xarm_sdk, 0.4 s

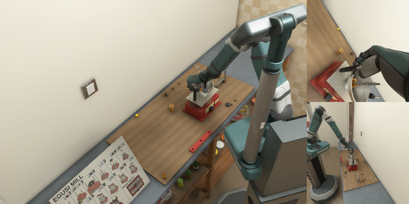R 497 206 222, 18 -17 -97, 74 68 2, 10, tips 14 34 124, 24 59 125, 6 58 125. Base. Camera -659 627 1378, 70 -11 -71, -23 -97 -8
arm.set_servo_cartesian([497.2, 206.2, 222.0, 179.1, 14.1, 132.4])
arm.set_gripper_position(84)
arm.move_thumb(14.0, 33.9, 124.5)
arm.move_index(24.0, 59.1, 125.1)
arm.move_middle(6.5, 57.6, 125.3)
base.move(0.0, 0.0, 0.0)

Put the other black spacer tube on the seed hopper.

arm.set_servo_cartesian([497.1, 206.3, 211.0, 178.9, 14.0, 132.5])
arm.set_gripper_position(0)
arm.move_thumb(13.7, 44.9, 121.3)
arm.move_index(23.1, 55.0, 123.6)
arm.move_middle(6.5, 51.8, 122.5)
